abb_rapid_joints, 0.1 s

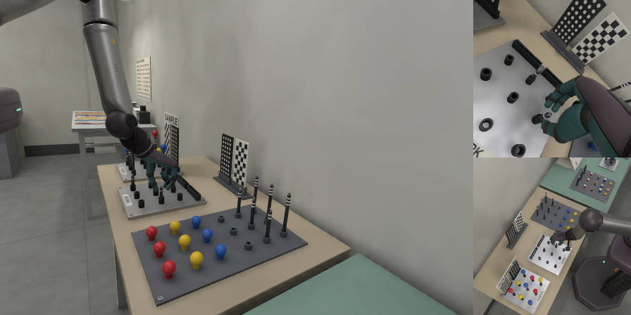R joints -43 64 -19 117 -8 -36 30, 453 184 892, 0 0 -100, 95 33 0, 20, tips 15 29 124, 24 64 125, 6 65 125, -10 40 66, -21 39 60. Torso joints 863. Base. Camera 369 -553 1208, 40 87 -27, 91 -40 8
MoveAbsJ [-43.4,63.7,-19.4,117.5,-8.4,-36.1,29.5], vmax, fine, tool0;
g_MoveTo 20.2;
Set_thumb [15.0,29.4,124.2];
Set_index [23.8,64.4,125.4];
Set_middle [6.4,64.7,125.2];
Set_ring [-9.9,40.3,65.8];
Set_little [-21.2,38.8,59.7];
Set_torso [863.4];
Set_base [0.0,0.0,0.0];

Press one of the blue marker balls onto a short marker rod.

MoveAbsJ [-39.3,58.1,-20.1,119.9,-14.1,-34.2,29.9], vmax, fine, tool0;
g_MoveTo 37.1;
Set_thumb [15.0,20.3,124.1];
Set_index [23.7,72.4,125.3];
Set_middle [6.4,72.8,125.2];
Set_ring [-10.0,40.5,64.9];
Set_little [-21.0,38.7,59.7];
Set_base [-0.1,-0.1,0.0];
